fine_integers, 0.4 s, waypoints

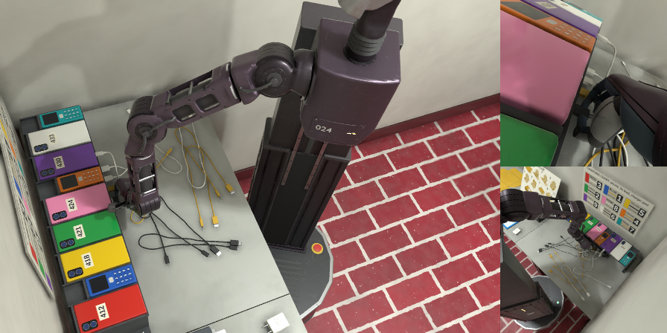R 140 -521 20, 7 -31 -95, -92 -39 6, 5, tips 12 26 90, 15 50 92, 5 38 53, -9 36 47, -18 35 43. Base. Camera 860 -226 1450, -54 4 -84, -12 98 12
13959,-52143,2012,24239,-15885,3438,503,1233,2615,9011,1538,4997,9239,520,3760,5304,-867,3637,4708,-1835,3540,4277,0,0,0

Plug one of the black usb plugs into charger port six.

14003,-52055,2081,24246,-15870,3486,861,1242,2203,9022,1496,5300,9249,522,3764,5299,-896,3577,4694,-1800,3541,4265,14,-5,-4
